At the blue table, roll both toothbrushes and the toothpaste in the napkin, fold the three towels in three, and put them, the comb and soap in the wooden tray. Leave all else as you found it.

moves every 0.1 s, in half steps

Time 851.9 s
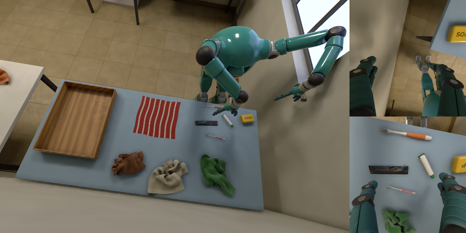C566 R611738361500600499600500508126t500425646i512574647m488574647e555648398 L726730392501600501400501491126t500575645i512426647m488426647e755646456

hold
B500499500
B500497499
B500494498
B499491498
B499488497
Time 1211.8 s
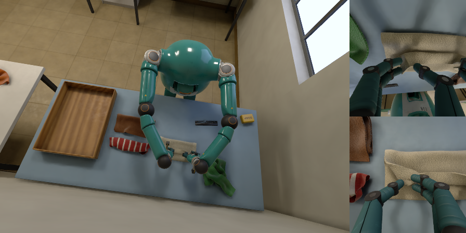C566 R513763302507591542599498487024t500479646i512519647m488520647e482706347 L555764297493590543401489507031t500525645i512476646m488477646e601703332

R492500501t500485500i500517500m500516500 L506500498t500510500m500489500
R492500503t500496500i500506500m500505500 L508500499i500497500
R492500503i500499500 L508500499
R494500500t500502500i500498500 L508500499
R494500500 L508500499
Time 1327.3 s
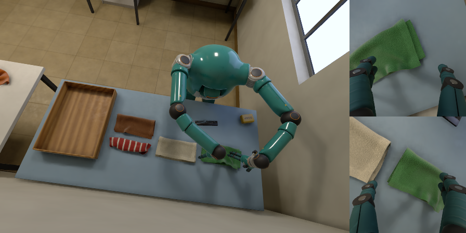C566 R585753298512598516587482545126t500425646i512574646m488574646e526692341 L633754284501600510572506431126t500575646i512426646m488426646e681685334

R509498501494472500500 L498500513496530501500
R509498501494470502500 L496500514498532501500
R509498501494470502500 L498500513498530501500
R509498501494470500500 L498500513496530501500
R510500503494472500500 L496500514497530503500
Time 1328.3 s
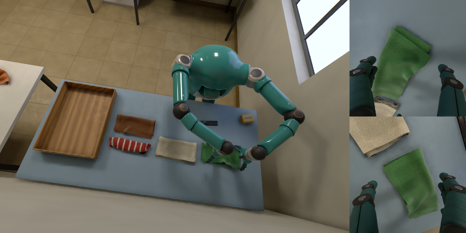C566 R589753299503600508549492587126t500425646i512574646m488574646e530690341 L632754290501600503521503402126t500575646i512426646m488426646e687685337

R507500502494472500500 L497500510498530501500
R507500502494470502500 L496500508498530501500
R507498502494470502500 L498500507496530501500e506492504
R504498501492472501500 L498500507496530501500
R503500501494474500500 L498500507499528503500
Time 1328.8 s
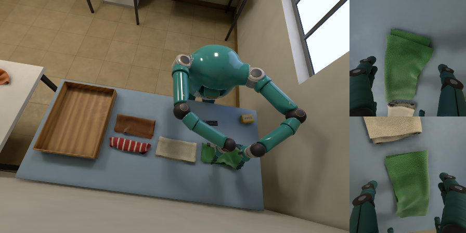C566 R591752299500600502523498597126t500425646i512574646m488574646e530690341 L631754292501600501492501400126t500575646i512426646m488426646e689684338

R501500502496484501500 L499500504499518503500
R501500502498494501500
hold
hold
hold
Lt500504497i500495498m500496498
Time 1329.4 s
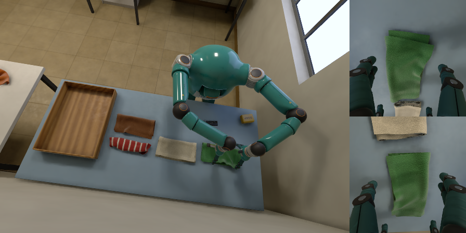C566 R591752299500600500516500599126t500425646i512574646m488574646e530690341 L631754293499600500484500401126t500575646i512426646m488426646e689684339

Lt500514492i500486493m500486493
Lt500522485i500477487m500477487
Lt500522483i500477484m500477484
Lt500515487i500484488m500484488
hold
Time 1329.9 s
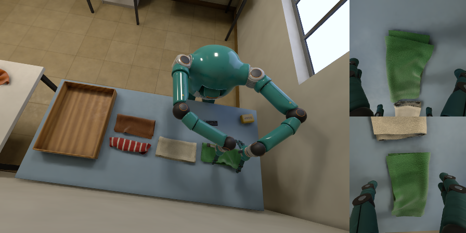C566 R591752299500600500516500599126t500425646i512574646m488574646e530690341 L631754293499600500484500401126t500600627i512400630m488400630e689684339

hold
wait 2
Rt500496497i500505498m500504498
Rt500487492i500514493m500514493
Rt500478485i500523487m500523487
Rt500478483i500523484m500523484
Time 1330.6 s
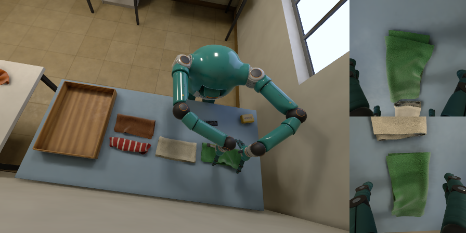C566 R591752299500600500516500599126t500413639i512586641m488587640e530690341 L631754293499600500484500401126t500602626i512398629m488398629e689684339

Rt500485487i500516488m500516488
hold
hold
hold
R502530499t500504504i500496503m500495503 L499526496t500496504i500505503m500505503
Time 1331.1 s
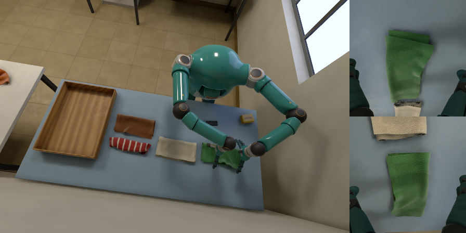C566 R591752299500600500516500599126t500398626i512602629m488602629e530690341 L631754293499600500484500401126t500602626i512398629m488398629e689684339

R503558501t500512510i500487508m500487508 L498554494t500495504m500506503
R501570502t500512510e504532499 L497566492t500495504i500505503m500505503
R501564502t500506505i500490506m500495503e502528499 L499562492t500494505i500505503m500506503
R501552502t500504503i500498501m500497502e502528499 L501552496t500498501i500501501m500501501
R501544502t500501501i500497502m500497502e503524501 L500544500t500493505i500505504m500506504
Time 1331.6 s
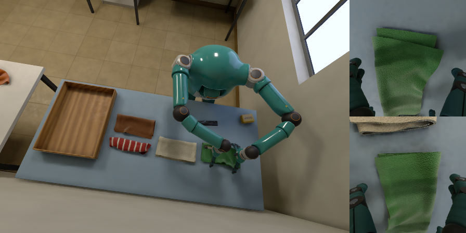C566 R592769300500600500516500599126t500409635i512589637m488591636e531698341 L631770292500600500484500401126t500595632i512405633m488406634e687692336

R500530500t500506503i500494503m500493504 L499532498t500499501i500501500m500502501
R501524502t500501501i500497502m500497502 L499526498t500493505i500506503m500507504
R501514502i500501499m500500501 L500516500t500501500i500500499m500500499
Rm500502499 L500504500i500500499
Ri500502499 Li500499499
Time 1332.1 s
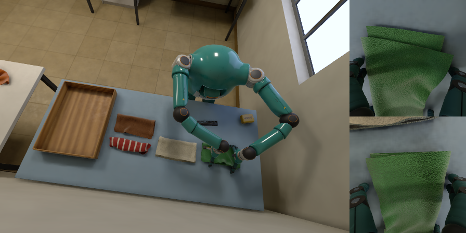C566 R592774300500600500516500599126t500411637i512587638m488588638e531701341 L631775291500600500484500401126t500592634i512408635m488410635e687694336

hold
Rt500502502i500498502m500498502 Lt500499500m500499500
Rt500504502i500498501m500496502 L501502502t500496502i500502501m500502501
Rt500504503i500496503m500496503 Lt500496503i500503503m500503503
Rt500504502i500497502m500497502 L499500503i500505504m500504504
R500498500t500506503i500495502m500495502 L499496504t500498502m500503503
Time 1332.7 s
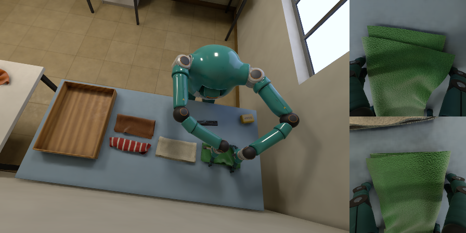C566 R592774300500600500516500599126t500415639i512585640m488585640e531701341 L631776292499600500484500401126t500589636i512411637m488411637e687694336

Rt500510505i500492504m500492504 Lt500496503i500505504m500505504
R501498502t500511505i500492504m500491504 L501496502t500499501i500501501m500503502
R501496502 L501496502t500495503i500504502m500505503
Rt500507503i500495502m500495502 L501496504t500496503i500506504m500507504
R501498502t500509504i500493503m500493503 L501496504t500496503
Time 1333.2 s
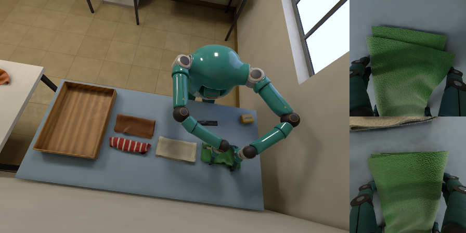C566 R592773300500600499516501599126t500425644i512576644m488575645e531700341 L631775293500600500484500401126t500584640i512417641m488418642e688694336

Rt500511505i500490505m500490505 L501496502t500497502m500505503
R499498503502500499500t500511504i500491504 L501496502t500495503i500505503m500504503
Rt500509503i500493503m500493503 L499496503i500506503m500504502
R500502500t500507501m500495501 L499496503t500496502i500506503m500505502
R500502500 L501498504t500496502m500504502
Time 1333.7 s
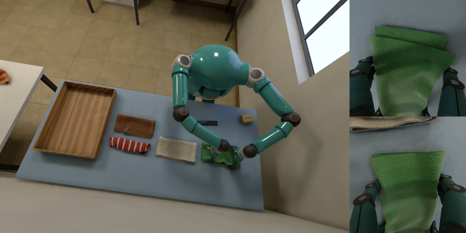C566 R592772300500600500516500599116t500434648i512566649m488566649e531700341 L631773294500600500484500401126t500578643i512425646m488425646e688693337

Rt500504500
Rt500501500i500500499m500500499 L500500500t500499501i500499500m500502501
Rt500502500i500499500m500499500 Lt500497501i500503501m500506501
Rt500503500i500498500m500498500 Lt500492503i500508503m500510502
Rt500504500i500497500m500497500 L500500500t500489504i500511504m500512503
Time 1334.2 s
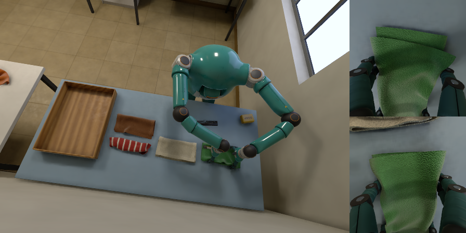C566 R592772300500600500516500599113t500435647i512565649m488564648e531700341 L631773294499600500484500401123t500572646i512430648m488433648e688693337

Rt500508501i500494501m500494501 Lt500489504i500510503m500510502
Rt500509501i500494501m500494501 Li500508501m500507501
Rt500509501i500494501m500494501 Lt500495501
Ri500495500m500495500 L500502500i500504500m500503500
Rt500506500i500495500 Lt500496500i500504500m500504500
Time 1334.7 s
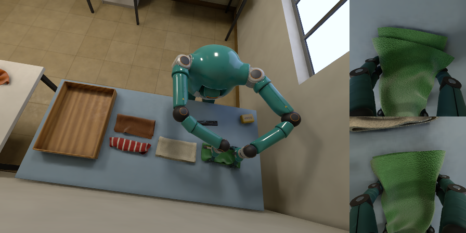C566 R592772300500600500516500599100t500442648i512559649m488558649e531700341 L631773294500600500484500401106t500563649i512438649m488441649e688693337

Rt500506500i500495500m500496500 Lt500496500i500504500m500505500
Rt500507500i500495500m500496500 Lt500495500i500505500
Rt500507500i500495500m500495500 Lt500495499i500505499m500505499
Ri500495499m500495499 Lt500495499i500506499m500505499
Rt500506499i500495499m500495499 Lt500495499i500506499m500506499
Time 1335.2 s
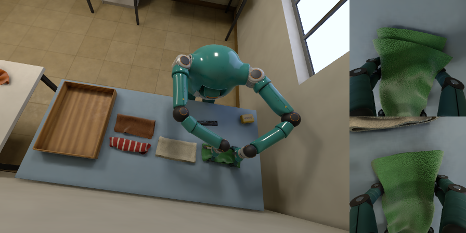C566 R592772300500600500516500599089t500448647i512554648m488553648e531700341 L631773294500600500484500401093t500556648i512444648m488447648e688693337

Rt500507499i500494499m500495499 Lt500494499i500507500m500506499
Rt500508499i500494499m500494499 Lt500493499i500507500m500507499
Rt500508500i500493500m500493500 Lt500493499i500508500m500507500
Rt500505500i500495500 Lt500493499i500509500m500507500
Rm500497500 L500502500500500500500i500507499m500506499
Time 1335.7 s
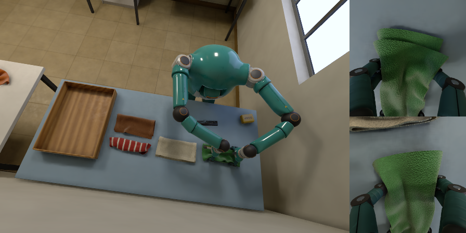C566 R592772300500600500516500599074t500456646i512547647m488546647e531700341 L631773294500600500484500401075t500547647i512453648m488456647e688693337

Rt500501499i500498499 Lt500498499m500504499
Rt500500499 Li500504499m500503499
Lt500499499i500503500m500502500
R500502500t500501500i500498500m500497500 Li500503500m500502500
Rt500501500i500499500m500498500 Lt500499500i500501500m500501500
Rt500498500i500502500m500501500 Lt500502500i500498500m500496500
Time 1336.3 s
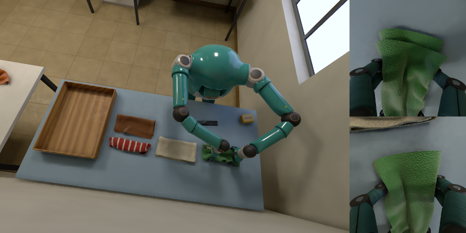C566 R592772301500600500516500599072t500456645i512544647m488545647e531700341 L631773294500600500484500401070t500546646i512457647m488459646e688693337

Rt500494500i500505500m500504500 Lt500505500i500494500m500492500
Rt500493500i500506500m500505500 Lt500505500i500493500m500491500
Rt500494500m500506500 Lt500504500i500493500m500493500
Rt500497500 Li500495500
Rm500504500 Li500496500
hold
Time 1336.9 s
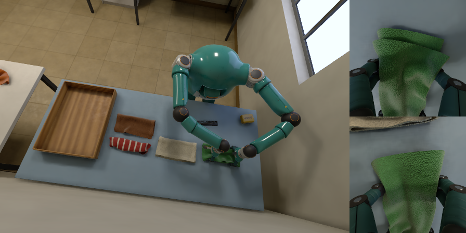C566 R592772300500600500516500599085t500449646i512550647m488551647e531700341 L631773294500600500484500401085t500551646i512448647m488450647e688693337

Rt500505500i500498500m500499500 Lt500496500i500501500m500502500
Rt500509500i500495500m500494500 Lt500491500i500506500m500505500
Rt500513500i500491500m500491500 Lt500487499i500509500m500509500
Rt500512499i500492500m500491500 Lt500488499i500509500m500508500
Rt500510499i500493500m500493500 Li500507500m500507500
Rt500511498i500491499m500490499 Lt500490499i500510500m500510500
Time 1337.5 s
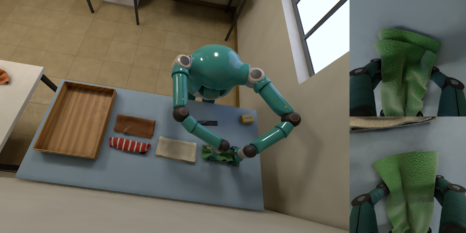C566 R592772301500600500516500599063t500462645i512542647m488543647e531700341 L631773294500600500484500401064t500538645i512456647m488458647e688693337

Rt500507499 Lt500493499
Rt500501500i500497500m500495500 Lt500497500i500505500m500504500
Rt500493501i500503500m500503500 Lt500506501i500499500m500497500
Rt500489502i500507501m500506501 Lt500510501i500495500m500494500
Rt500490501m500507501 Lt500509501m500494500
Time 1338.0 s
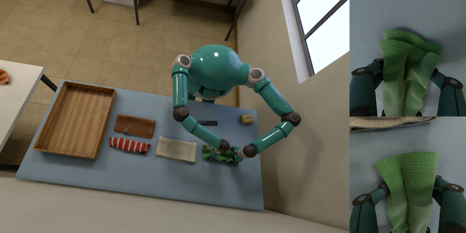C566 R592772301500600500516500599060t500462645i512539646m488539646e531700341 L631773294500600500484500401062t500539645i512460647m488460647e688693337

Rt500492500m500506500 Lt500507500i500496500
Rt500495500m500505500 Lt500503500i500497500
Rt500499500 L500500500t500501500
Rm500501500 Lt500497500i500501500m500502500
Rt500506500i500497500m500495500 Lt500495500i500504500m500503500
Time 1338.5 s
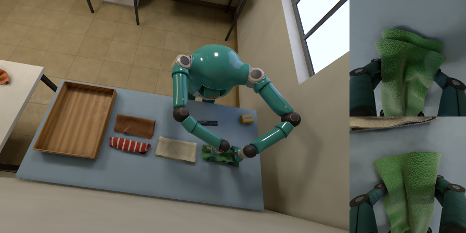C566 R592772300500600500516500599071t500455646i512542647m488545647e531700341 L631773294500600500484500401070t500544646i512457647m488458647e688693337

Rt500510500i500493500m500491500 Lt500491499i500507499m500507499
Rt500512499i500491499m500489499 Lt500488498i500510499m500510499
Rt500512498i500490499m500490499 Lt500488498i500510499m500510499
Rt500510498i500491499m500491499 Lt500491499i500509500m500509500
Rt500506500 Lt500495500i500507500
